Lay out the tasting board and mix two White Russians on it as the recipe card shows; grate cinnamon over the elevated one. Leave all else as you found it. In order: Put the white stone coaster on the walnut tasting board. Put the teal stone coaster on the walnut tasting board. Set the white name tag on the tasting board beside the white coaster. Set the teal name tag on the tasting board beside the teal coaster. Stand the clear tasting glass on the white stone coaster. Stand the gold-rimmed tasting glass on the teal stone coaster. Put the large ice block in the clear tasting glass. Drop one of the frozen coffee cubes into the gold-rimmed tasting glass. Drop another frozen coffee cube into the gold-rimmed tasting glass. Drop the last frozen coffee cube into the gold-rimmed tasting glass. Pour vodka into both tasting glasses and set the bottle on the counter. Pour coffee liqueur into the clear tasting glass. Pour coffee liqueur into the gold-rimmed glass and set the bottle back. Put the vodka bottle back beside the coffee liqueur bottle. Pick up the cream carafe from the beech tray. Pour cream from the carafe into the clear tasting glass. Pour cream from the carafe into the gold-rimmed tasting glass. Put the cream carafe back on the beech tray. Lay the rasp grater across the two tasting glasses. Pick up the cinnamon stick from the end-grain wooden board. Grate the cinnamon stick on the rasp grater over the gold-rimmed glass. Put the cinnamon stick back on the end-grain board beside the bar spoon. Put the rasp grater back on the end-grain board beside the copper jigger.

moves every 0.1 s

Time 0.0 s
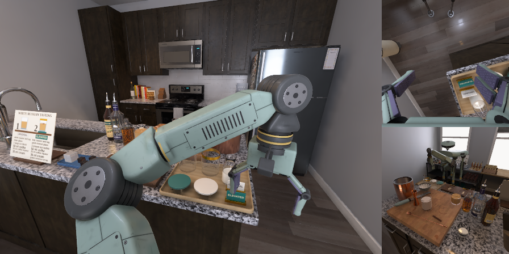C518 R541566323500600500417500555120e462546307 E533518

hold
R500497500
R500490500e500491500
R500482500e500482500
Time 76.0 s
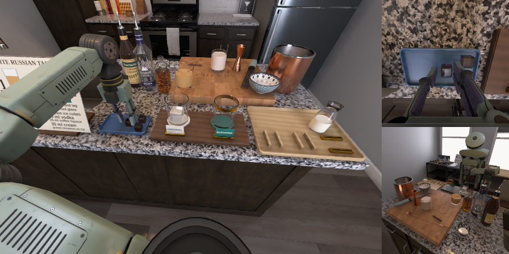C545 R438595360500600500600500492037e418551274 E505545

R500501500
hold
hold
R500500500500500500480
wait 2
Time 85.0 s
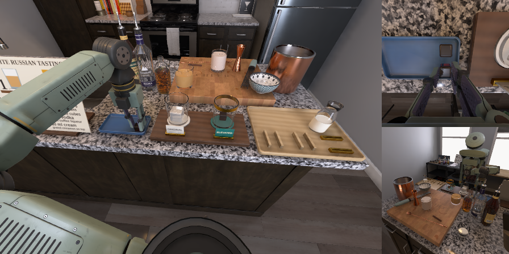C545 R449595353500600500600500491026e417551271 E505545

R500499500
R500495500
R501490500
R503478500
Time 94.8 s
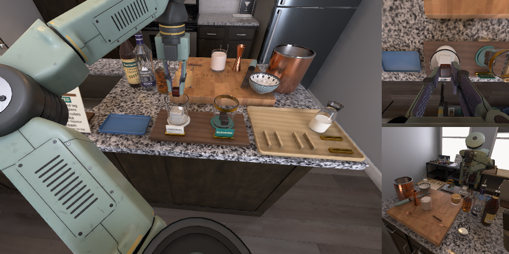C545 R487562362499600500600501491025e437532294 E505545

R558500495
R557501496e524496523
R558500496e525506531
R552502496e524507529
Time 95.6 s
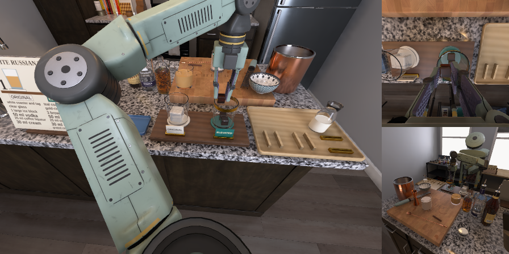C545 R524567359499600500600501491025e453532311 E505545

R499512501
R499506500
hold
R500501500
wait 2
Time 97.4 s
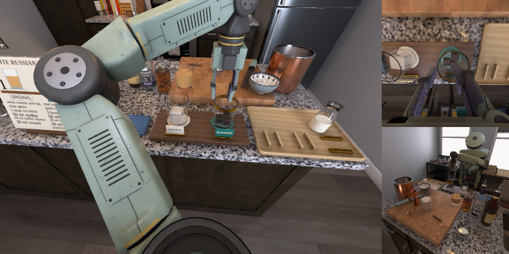C545 R524567359500600500600500491040e453532310 E505545

R500489500
R500494500
hold
hold
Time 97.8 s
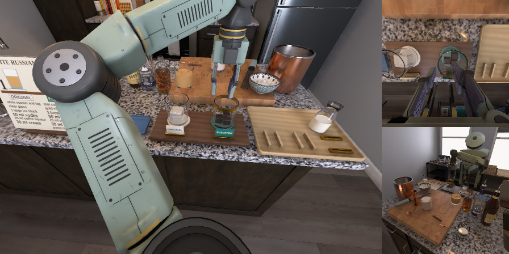C545 R524564359500600500600500491040e454530310 E505545

hold
B496499500
B484496500
B470491500
B462489500
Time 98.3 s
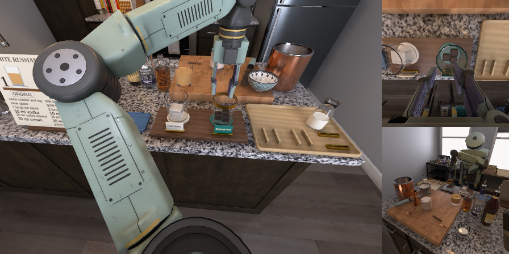C545 R524564359500600500600500491040e454530310 E505545

B466490501
B480494501
hold
hold
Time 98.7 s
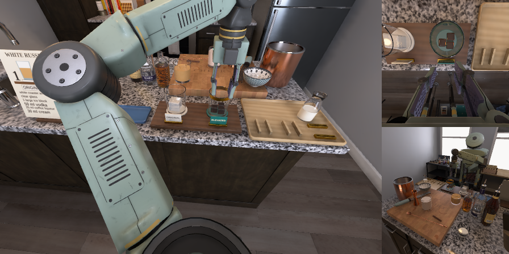C544 R524564359499600500600501491040e454530310 E505545

hold
hold
hold
hold
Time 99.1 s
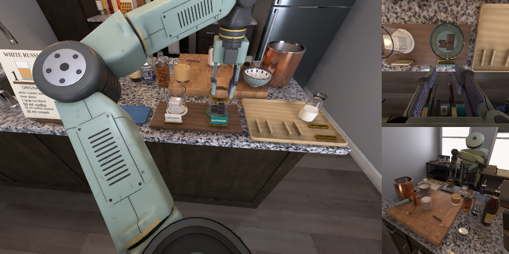C545 R524564359500600500600500491040e454530310 E505545

R501493508502501495540
R503484516505502489540
R504473526509503482540
R504464533512503477540
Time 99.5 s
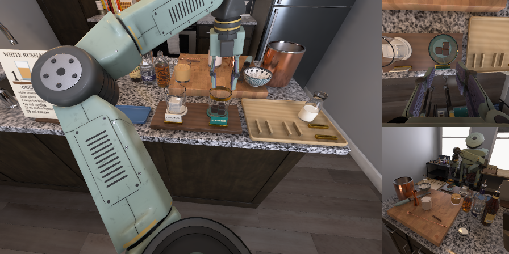C545 R525559363510599504599491489048e452533310 E505545

R504456537514504473540
R504454537514505472538
R503450537515505470500
R501448537516504470500
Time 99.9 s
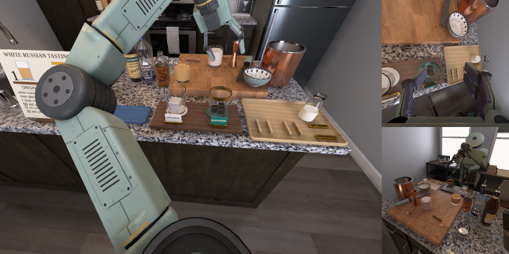C545 R527538380551583522585453476086e447540311 E505545

R497445538518503469500
R494443539518503468500
R491442540518502467500
R490440540519501465500
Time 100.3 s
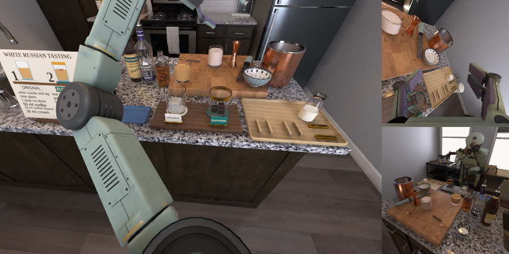C545 R525518394579551534561431461098e447550316 E505545

R489440538519500465500
R486439538519499464500
R483438537518497463500
R479438536517495462500
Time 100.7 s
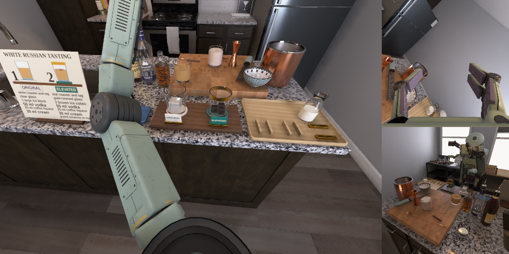C545 R519490412591490541519423439098e455560324 E505545

R475438534516492461500
R471441533514490460500
R465444531512488459500
R460451530508486459500
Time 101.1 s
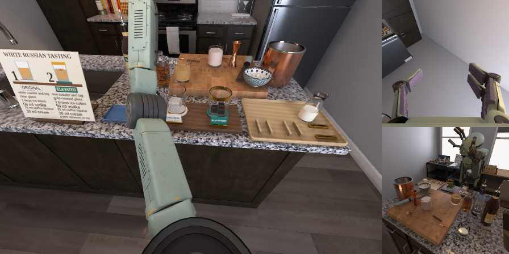C545 R506465426564437543488436424098e471564332 E505545

R456459527503485459500
R455469524499486460500
R456484522494487463500
R461500522490489467500
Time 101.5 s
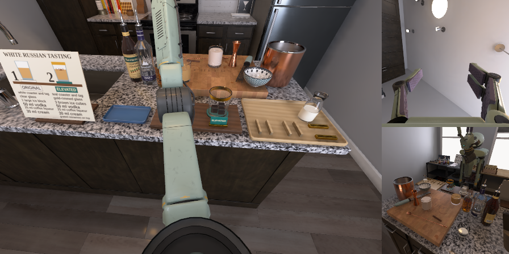C545 R487452436513415551471447420098e490562337 E505545

R464515523487491470500
R468526523485494472500
R469534520484496474500
R471540515484497474500
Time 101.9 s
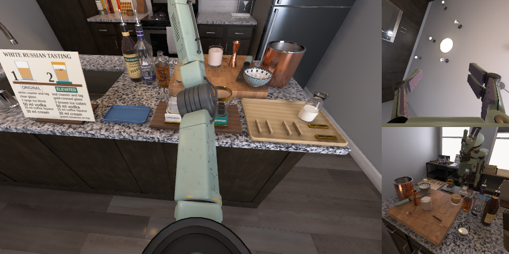C545 R473461445477429567457446428098e506561337 E505545

R472547510484499473500
R476554507485501471500
R476559502485501468500
R478564497485502465500
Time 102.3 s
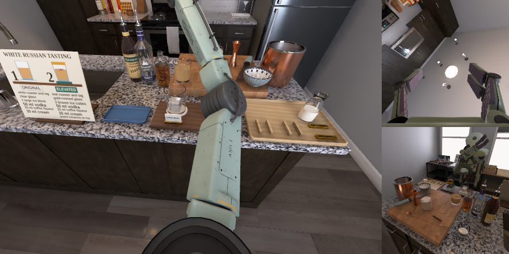C545 R462482449455459579436453440098e523558334 E505545

R481566491485501463500
R483567487485499462500
R488561484486497466500
R492558483485496469500e509487493
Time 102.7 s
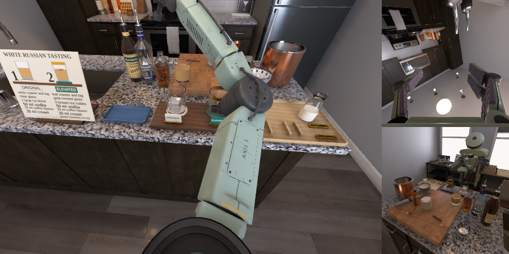C545 R456509445445502584418480447098e533553329 E505545

R496555483484495473500e505488494
R499552481483493476500e501490496
R502549479483492479500e499494498
R503547478483492481500e498496499
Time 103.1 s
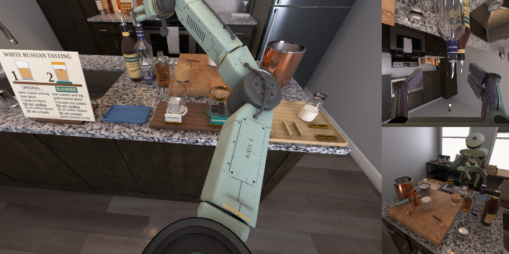C545 R455529438445536576418495443098e535550327 E505545

R501541482486493485500e497497500
R498536488489495489500e494501503
R494532499493497494500e492508506
R490529508e490511508
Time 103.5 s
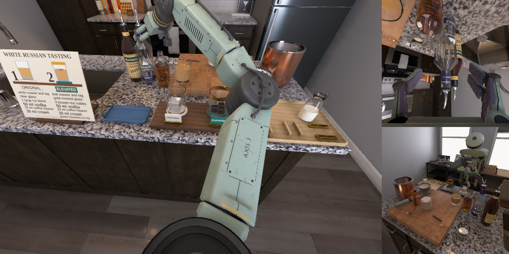C545 R455546431449559563423500436098e534551328 E505545

R491521511
R494513507
R497505503
R499503502
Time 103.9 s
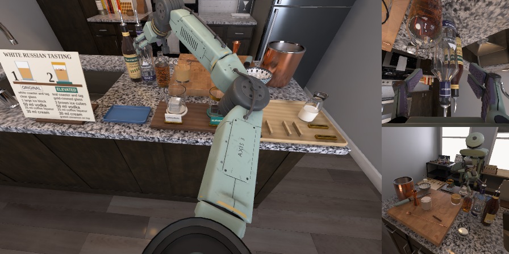C545 R451554435448560561423500436098e531554330 E505545

hold
hold
hold
R498503502
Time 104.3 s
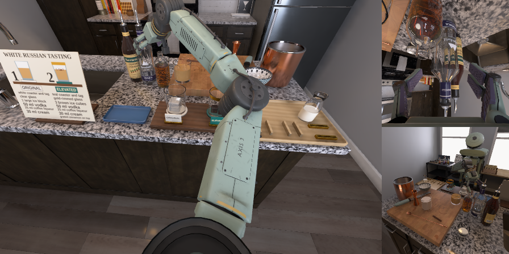C545 R451554435448560561423500436098e531554330 E505545

R495506506
R491512511
R487516515
R485518518
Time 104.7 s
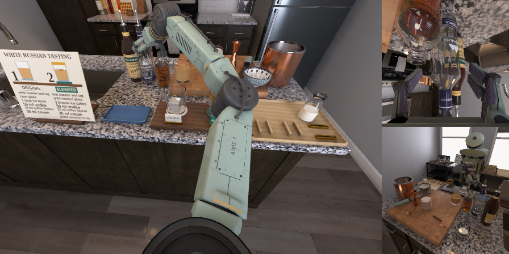C545 R447560440448560561423499436098e526556332 E505545

R485518518
R486517516
R488515514
R492509510
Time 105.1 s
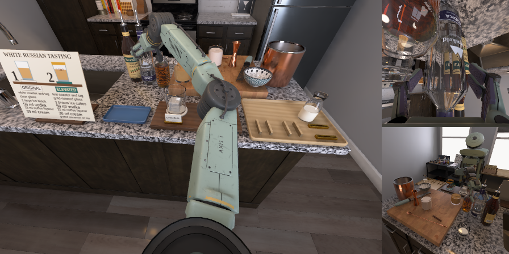C545 R442566446448560561423499436098e517560335 E505545

R495505506
R498502503
hold
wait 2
R500500499500500500468
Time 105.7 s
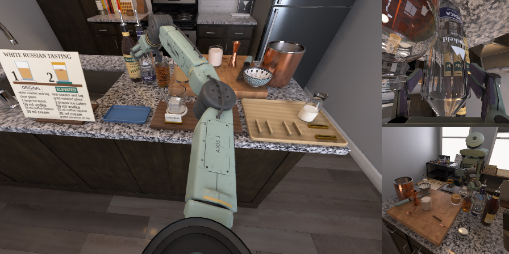C545 R441567448448560561423500436098e515560336 E505545

hold
R500500500
hold
hold
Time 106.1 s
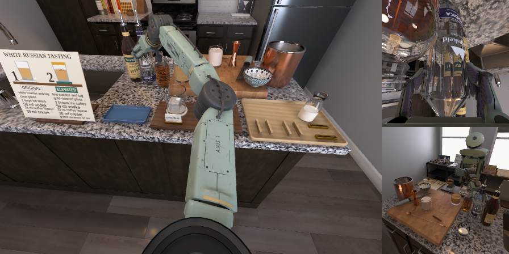C545 R441567448448560561423500436080e515560336 E505545

hold
hold
hold
R500498500
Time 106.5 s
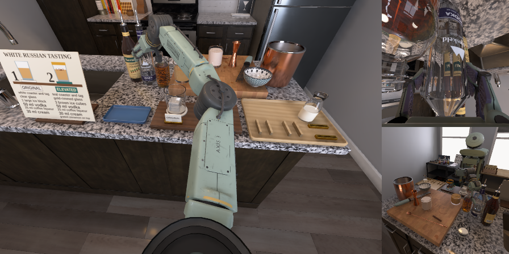C545 R441567448448560561423500436080e515560336 E505545

R500495500
R499491497
R498487491e506490497
R496484482
